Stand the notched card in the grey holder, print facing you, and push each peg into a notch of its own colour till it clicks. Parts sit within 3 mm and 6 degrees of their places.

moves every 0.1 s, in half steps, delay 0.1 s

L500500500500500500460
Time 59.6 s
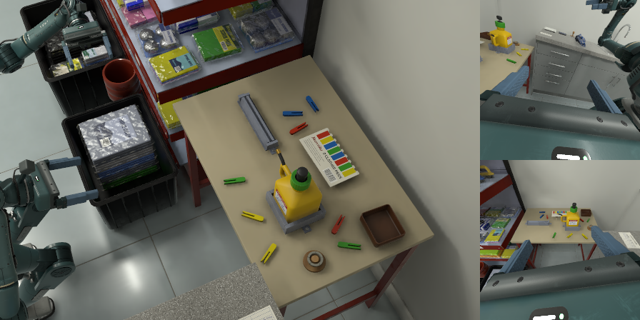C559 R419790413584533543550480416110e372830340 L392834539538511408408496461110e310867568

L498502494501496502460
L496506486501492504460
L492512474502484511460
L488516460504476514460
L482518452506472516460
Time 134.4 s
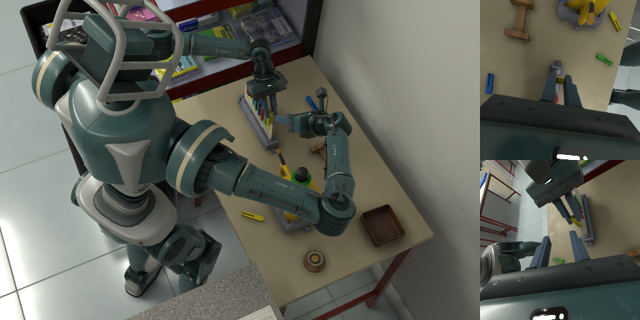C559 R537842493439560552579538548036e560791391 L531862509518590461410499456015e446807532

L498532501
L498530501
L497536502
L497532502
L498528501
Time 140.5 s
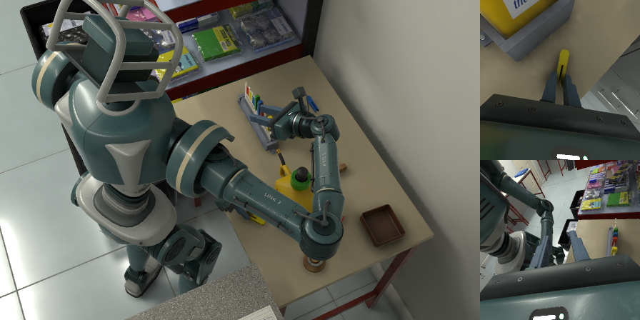C559 R517810475425541551561515578036e550778372 L515898441551581471451500413013e432844506

L499458503
L498436508498500497500
L496422519492500491500
L492414534484502484500
L489412548479504480500
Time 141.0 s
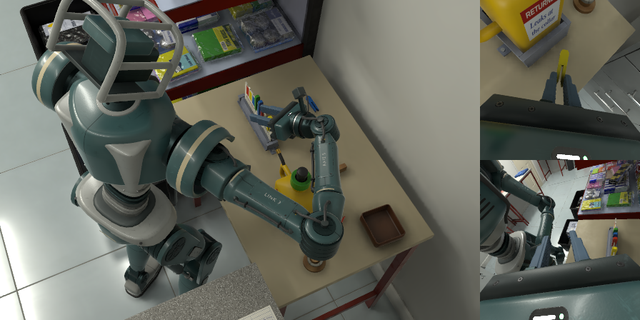C559 R517810475425541551561515578036e550778372 L515883444555577468451498413013e431842512

L489408556476504475500
L489406558475504473500
L487406559475504473500e440470569
L486406558475504473500e444464567
L487404559475504473500e444458564
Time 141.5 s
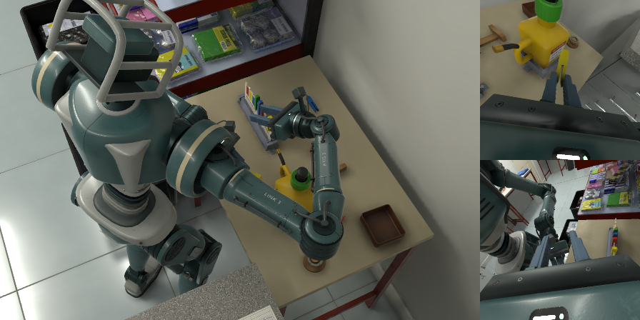C559 R517810475425541551561515578036e550778372 L511858459569554451447492416013e416837530

L487404559475502473500e448452559
L485402561475502473500e451440560
L486420551478504478500e462438552
L491444537484502484500e477446537
L495460525488502489500e487454528
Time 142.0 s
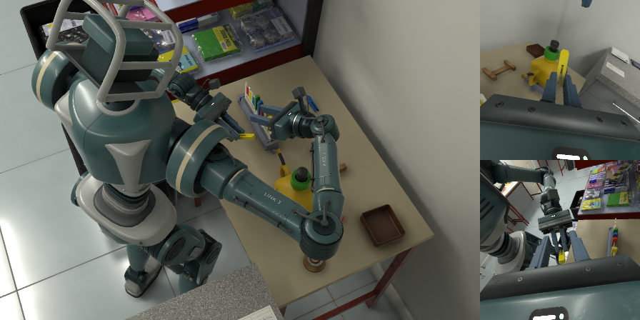C559 R517810475425541551561515578036e550778372 L507834474576526441442487419013e403823546

L493466519492502491500e495450528
L493466519492502491500e507418536
L495466521492502491500e523374542
L495466528492500491500e528358534
L495466528492500491500e514402517
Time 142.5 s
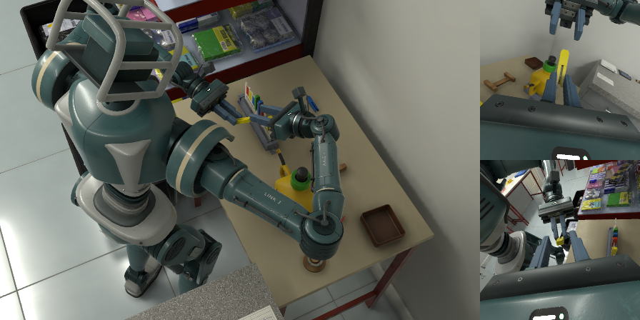C559 R517810475425541551561515578036e550778372 L506824480577514438440485421013e403803555

L495478513494502494500e503458505
hold
L502498499
hold
hold
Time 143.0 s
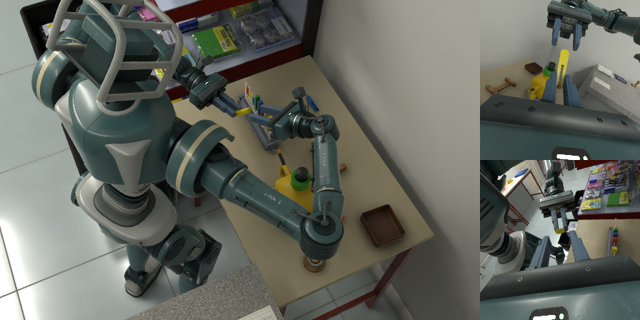C559 R517810475425541551561515578036e550778372 L505820482578509438439485422013e405790558

R498502501500498500491
R488510508
R477518516502500499500
R467522520
R466522521499502498500
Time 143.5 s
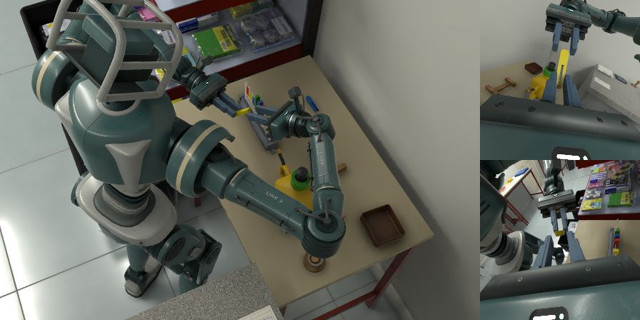C559 R514813477425541551561514578027e551779373 L505820482578509438439485422013e405790558

R473518518
R483510511500500500500
R492504506
hold
hold
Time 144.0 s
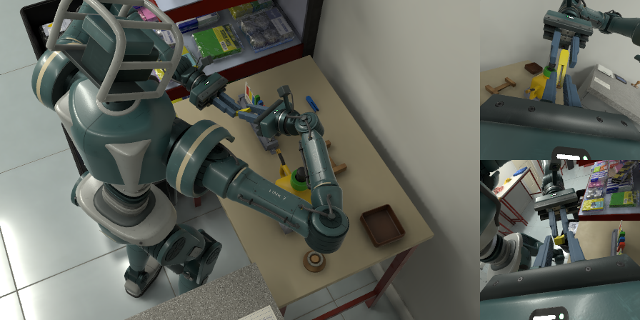C559 R509816480425541551561515578027e554782377 L505820482578509438439485422013e405790558

R502500499500500500473
hold
R500500500
hold
L500500500500500500510
hold
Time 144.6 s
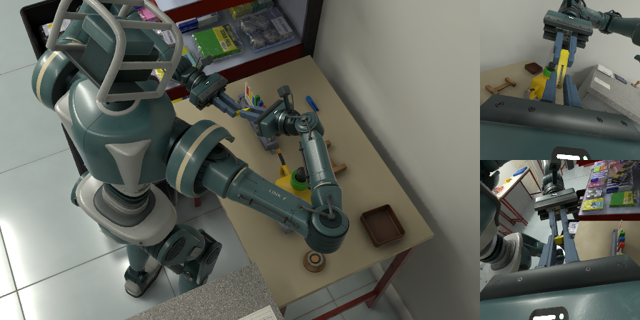C559 R509816480425541551561515578015e554782377 L505820482578509438439485422013e405790558

hold
hold
R502498499 L498498501500500500513
R507490496 L491490508
R514484496 L481478515
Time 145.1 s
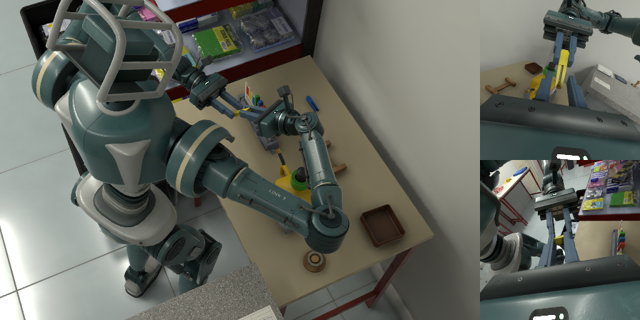C559 R509816480425541551561515578015e554782377 L505820482578509438439485422032e405790558

R517488503498502497500 L468464524
R516498520493506493500 L459456528499500503500
R510522551488510486500 L460476520503500508500
R505544576485512481500 L466506503504500514500
R505554590481516479500e540536596 L475534488505500521500
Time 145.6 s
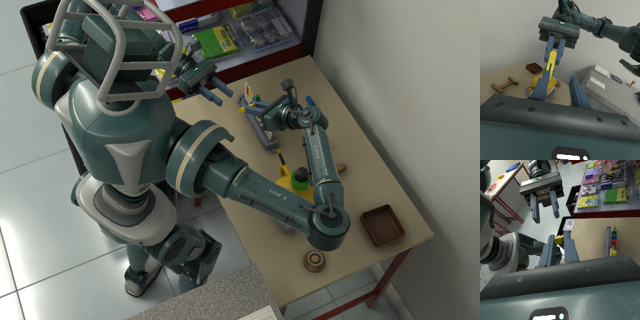C559 R512816485430548552565514575015e556784381 L496812488578512438440484422036e396776559

R504556592481516479500 L483550478507498524500
R504552584481516479500 L488554475506498523500e479608497
R503550580481516479500 L487552477506498523500e474620491
R504550582481514479500 L489552481507496522500e487598485
R505554586481516479500 L491556480508494523500e500578483
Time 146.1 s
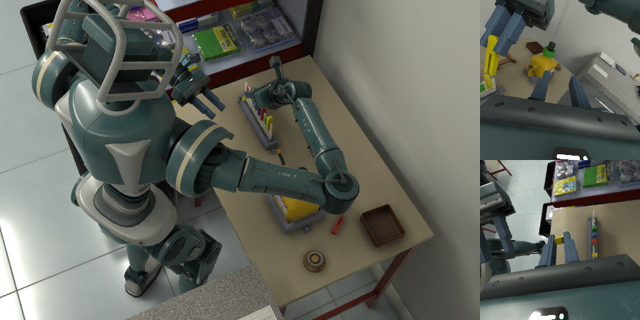C559 R513830508448569550577512563015e564791408 L491824483574530440445476420036e390793558

R505556590480516477500 L494560480510492525500e513562484
R504556592480516477500 L494560480511492527500
R504556589480516477500 L495560482511490527500
R504554584483516478500 L498560482511490527500
R503548565486512483500 L499558484511488527500
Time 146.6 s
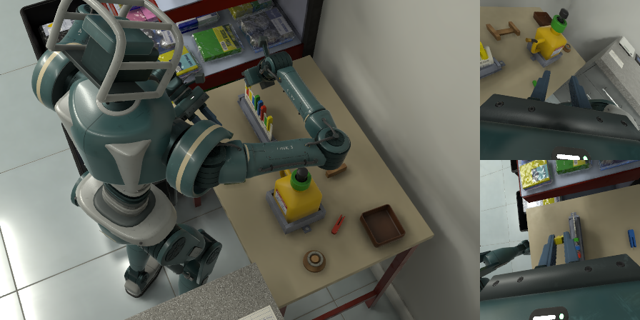C559 R514844532471586542587505549015e561794440 L489840478568552449457472414036e394810554

R502542542491508489500 L502558484511488527500e547526483
R502534521494504494500 L504558485513486527500
R502526506 L505558487515486526500
R502516499 L504558488513484527500
L507558488513484527500
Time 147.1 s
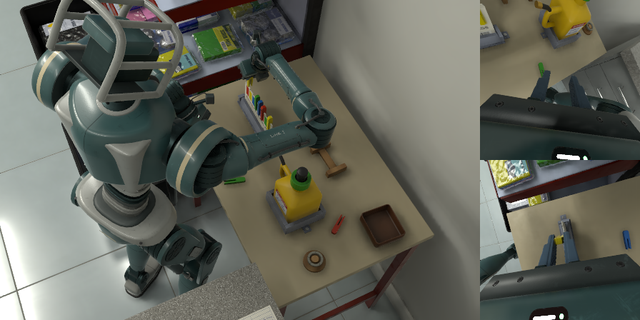C559 R515854543482591536590500543015e555796453 L490856474558573463475473407036e407819548

L509558489516484528500e563518468
R500500500 L512558492516482528500e566514465
L512558492516480528500e563514460
L513556494518480527500
L516554494518480527500
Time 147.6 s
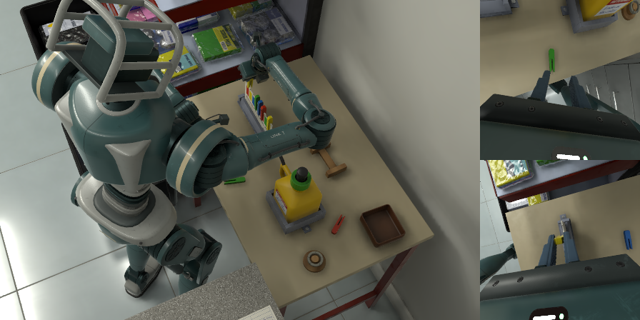C559 R515855542482591536590500544015e555796453 L493872471542589483497482402036e423824539

L517554496518480527500
L515546497516482523500
L511532498511488517500
L506518498507492510500
hold
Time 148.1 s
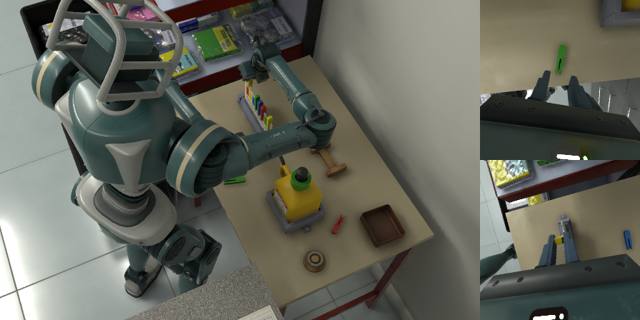C559 R515855542482591536590500544015e555796453 L497884470522598502515498401036e436827527

hold
L500502500
R503508501499500496500 L504512502
R506518501500498493500 L507524503
R504524499 L509540503500498500500
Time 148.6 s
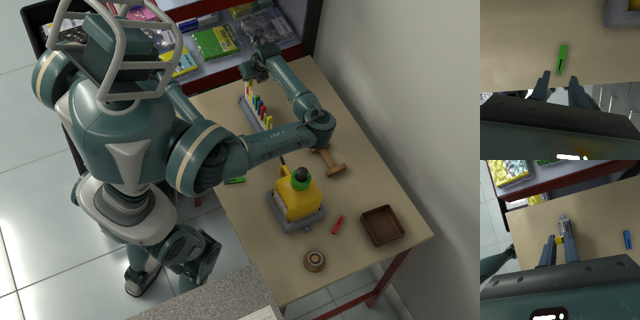C559 R515856542483592536590499544015e555796453 L497886470521598503517500401036e437828525

R503528501 L511550502
R503534501 L511546502
R501540502 L508534502
R503540501499500503500 L504522502
R504534502 L503512501500500500464
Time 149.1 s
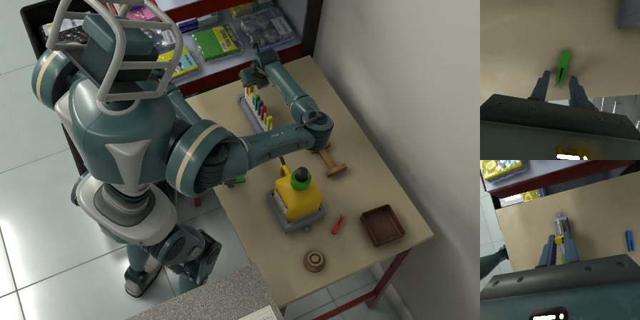C559 R516864543484592536589498545015e554800454 L500897471520598503518500402036e437831522

R504532499498500501500 L503506501
R502530499
R502524496 L500502500
R502524496
R501524497
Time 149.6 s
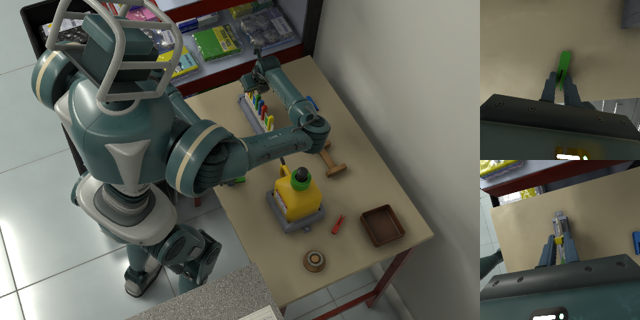C559 R516870543483591536589499545015e553803454 L500899471520598504518500402015e437831521

R502528499
R502530499
R502532496
hold
R502530496
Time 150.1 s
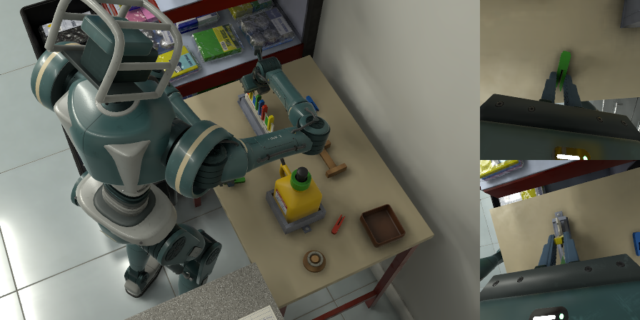C559 R516870543482591537589499545015e552804454 L500899471520598504518500402015e437831521

R501520497
R501510497
R501508497
hold
hold
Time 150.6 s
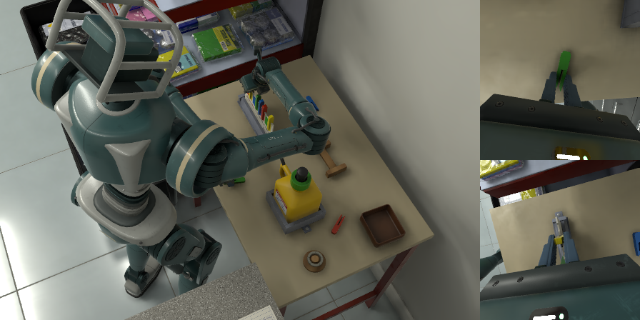C559 R516870543482591537589499545015e553804453 L500899471520598503518500402015e437832521

R501508497494500499510
hold
hold
hold
R503492501500500500511 L501496502
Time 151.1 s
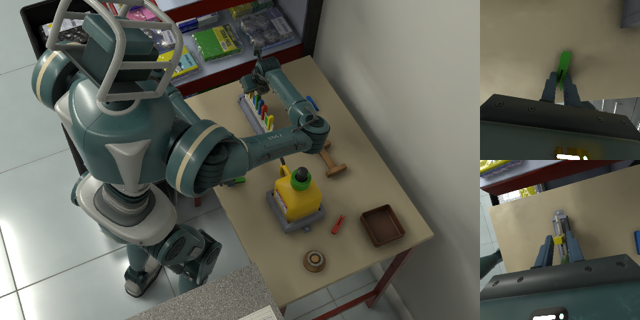C559 R516871543483592535589499545025e552804454 L500899471520598503518500402015e437832521

R501478502 L501482502
R502462496503498501500 L501460502
R503452486505496504500 L502442503501502497500
R510446472508490509500 L508434509499506491500
R516444453514480514500 L516434520498510482500
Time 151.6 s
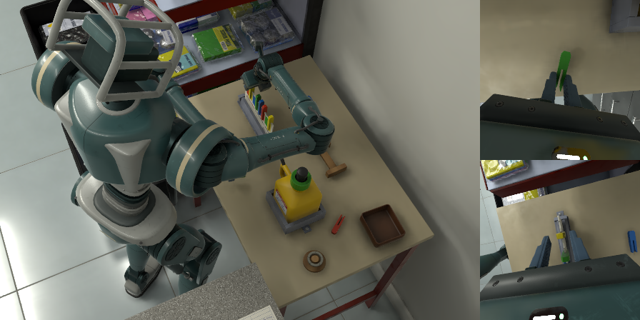C559 R517863541480591537588500547036e554801452 L501889472522597503517499401015e437829524

R521446438519476518500 L521438527498516475500
R522446432521474520500 L526436531497520471500
R521444431521474520500 L527434533497520471500
R522442429521472520500 L526432535496520469500
R522442429521472520500 L525434534496520469500
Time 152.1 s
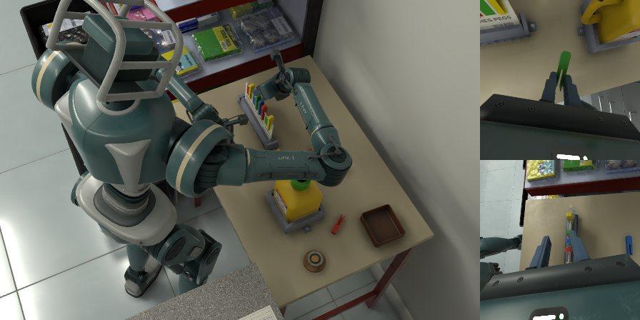C559 R522848524456578544575505566036e563799428 L507871480545589495500495400015e432821535

R522442429522474522500 L525432534496522469500
R521444428522474522500 L527432533496522469500e462466540
R521444428521472520500 L527432533496520469500
R523442427521472520500 L525430534496520469500
R521442428519472521500 L522432533496520469500
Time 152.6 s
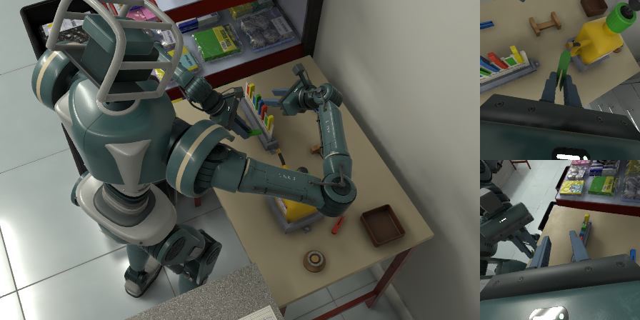C559 R528832504431558543555503583036e563796406 L514853489567572482479495402015e421813546

R519450439517476518500 L522432533496520469500
R514464457513482513500 L523434530497522471500
R508480473508488509500 L519442528497518473500
R502494489 L513458520497512481500e486468514
R501500497 L508476512498506489500
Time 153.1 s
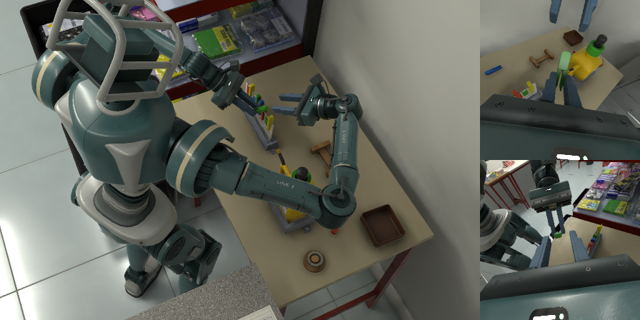C559 R532822492418544537541499591036e561794397 L519836497579552467461500408015e412805553

L503490505
hold
L500502500500500500500
hold
R493506504500500500491
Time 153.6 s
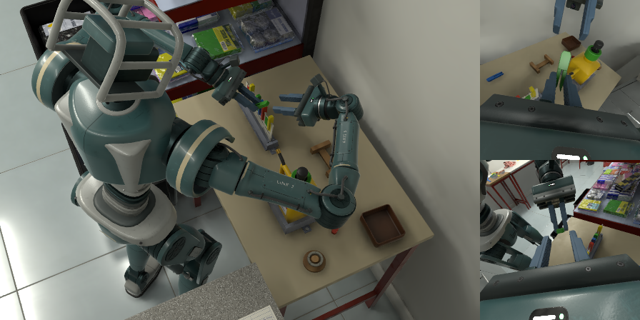C559 R532822492418544537541499591036e561794397 L520833498579549465459500409015e411802554

R478516510499500498500 L500500500
R467524515
R459526518
R465524516e502504511
R476516511
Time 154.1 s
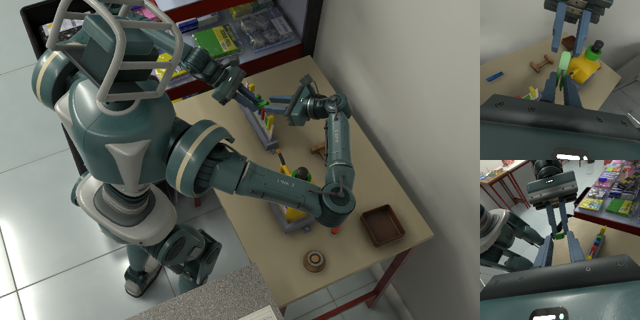C559 R525827495418545536540499591027e562796399 L520833498579550465459500409015e411802554

R487506506
hold
hold
R500500500500500500473
hold
hold
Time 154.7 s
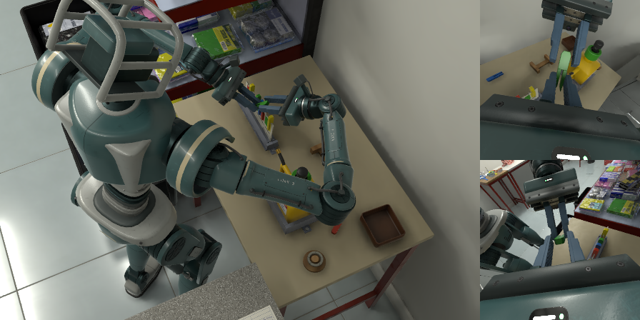C559 R522829496418545537541499591025e562796400 L520833497579550465459500409015e411802554

hold
L500500500500500500510
hold
hold
hold
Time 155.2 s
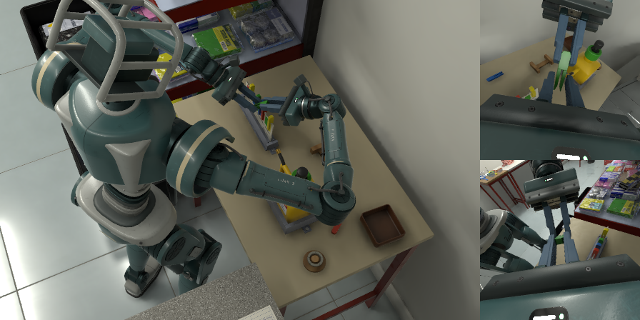C559 R522829496418545537541499591015e562796400 L520833498579550465459500409025e411802554

L497500499500500500511
R507492496 L488494503
R513484494 L475484512
R517482496498502497500 L456472520
R517488500494506494500 L445466525
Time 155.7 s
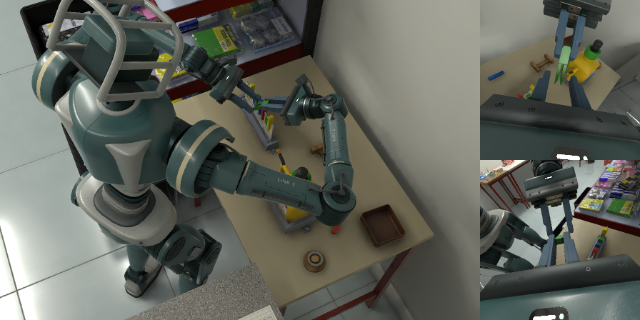C559 R524827495418545537541499591015e562796400 L517832499579550465459500409036e408801555

R513504513489514491500 L451468523
R506524523484520484500 L465476516
R501534531482522481500 L481488508
R502536532482524481500
R501536531481524482500
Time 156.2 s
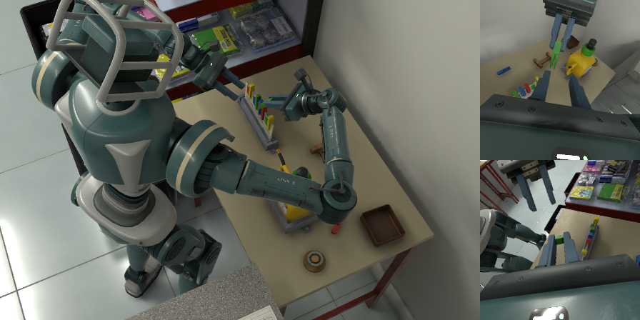C559 R527830499430558541553503585015e562794401 L506825503580549465459501409036e396795558

R503536529481524482500
R503534529481524479500
R503536529481524479500
R502534528481524482500
R503534527481526482500
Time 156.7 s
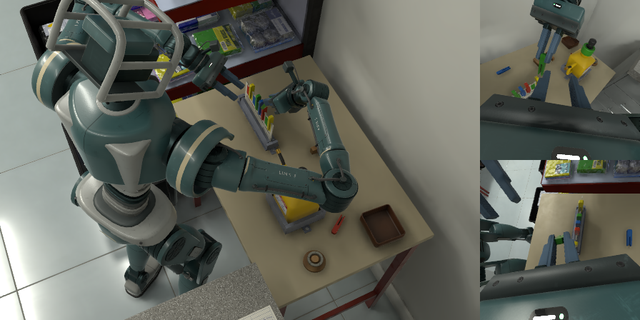C559 R527839508452576543571505570015e564794409 L506825503579550465459500409036e396795558

R503534527479524480500
R503534527479524480500
R505532525482524481500
R503530522484522484500
R501530516488514489500
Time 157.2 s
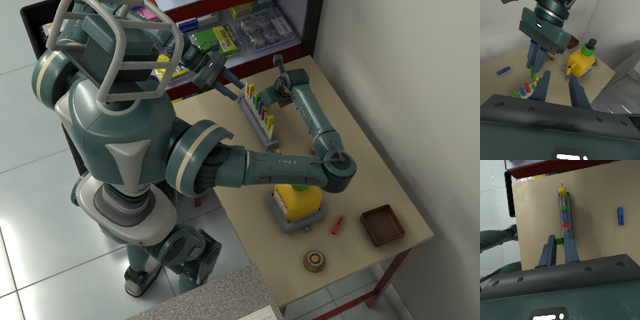C559 R528848515476590537586501552015e564795422 L506825503579550465459500409036e396795558

R500530507493508493500
R501526502
R500518500
R500510500
hold
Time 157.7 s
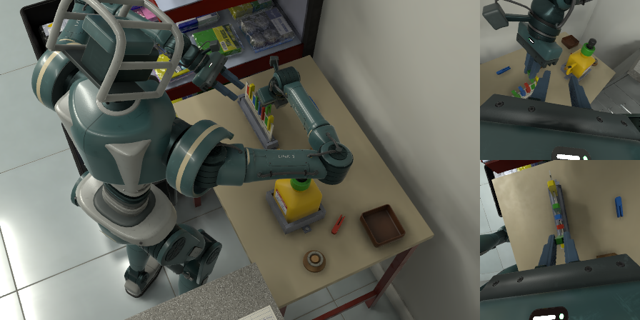C559 R529855517485593533589499545015e563797428 L506825503579550465459500409036e396795558

hold
hold
R501504502499502503500
R501510502
R501516502499502503500
R500524500e499502503
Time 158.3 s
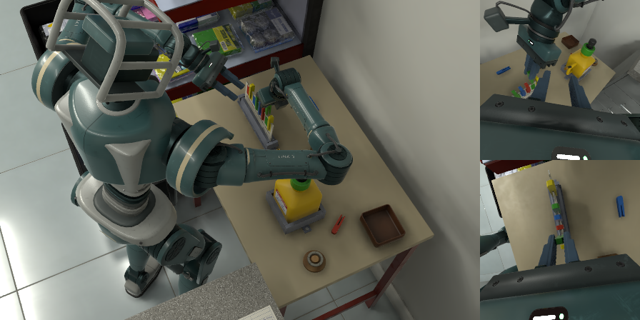C559 R529856518484593533590500545015e563797428 L506825503579550465459500409036e396795558

R499534498 Le501490502
R496538498502500499500
R496540498502500496500
R498536497
R498534497
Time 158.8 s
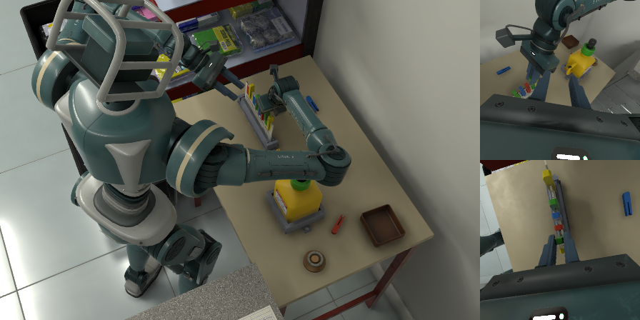C559 R528864517484593534590499544015e562800428 L506825503579550465459500409036e396794558

R502530496
R504528495
R504528495
R502528496
R501530497
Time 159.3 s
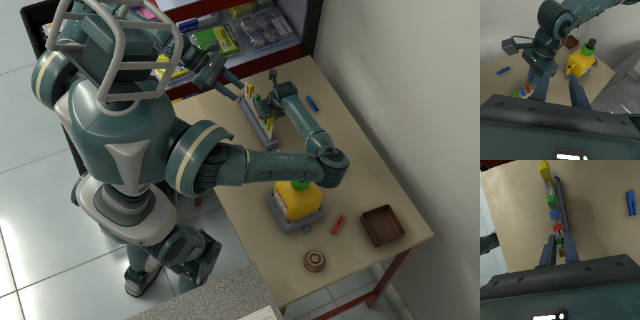C559 R528869517484592535590499544015e562802428 L506825503580549465459501409036e396794558

R501532497
R502534496
hold
hold
R499516496
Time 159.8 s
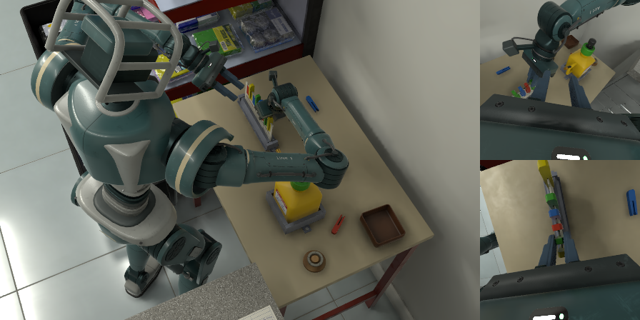C559 R528870517484592535590498544015e562802428 L506825503580549465459501409036e396794558

R499506496
R501504497
hold
hold
hold
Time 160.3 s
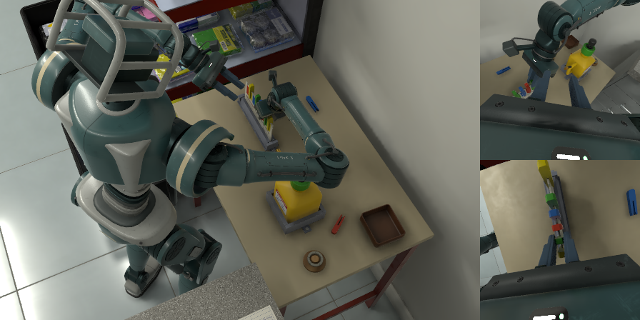C559 R528870517484592535590498544015e562802428 L506825503579550465459500409036e396794558

R501504497497500499510
hold
hold
hold
R500496500500500500511
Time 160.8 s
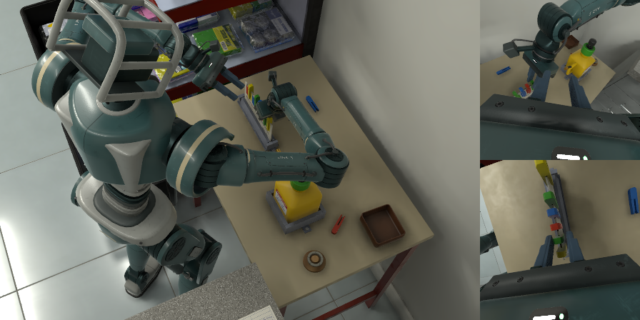C559 R528871517485593534590499544025e562802428 L506825503579550465459500409036e396794558

R500486500
R500468500
R500444500
R500426500
R500416500
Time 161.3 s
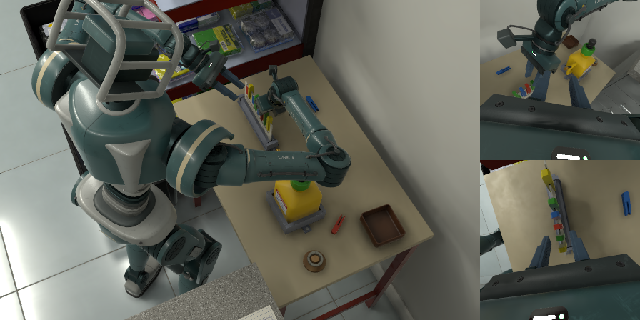C559 R528862517485593534590499544036e562800428 L506825503579550465459500409036e396794558

R501416497
R512422485499504498500
R521438467497510499500 L504500502
R539468443496520501500 L517496508504500495500
R554494423494528502500e502480417 L536492514509498492500
